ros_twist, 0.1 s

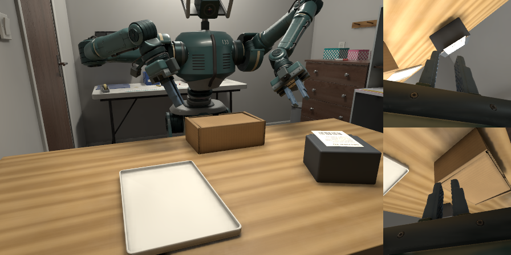R 529 -245 142, 21 39 -90, -88 47 0, 14. L 569 125 129, 83 -15 -53, 51 56 65, 26. Base. Camera 1252 -401 288, -92 25 -29, 26 96 -2

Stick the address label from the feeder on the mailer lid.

right_twist: {linear: {x: 0.000, y: 0.000, z: 0.000}, angular: {x: 0.00, y: 0.00, z: 0.00}}
right_gripper: {position: 0.014}
left_twist: {linear: {x: 0.085, y: 0.047, z: -0.021}, angular: {x: 0.52, y: -0.20, z: -0.46}}
left_gripper: {position: 0.026}
cmd_vel: {linear: {x: 0.000, y: 0.000}, angular: {z: 0.00}}
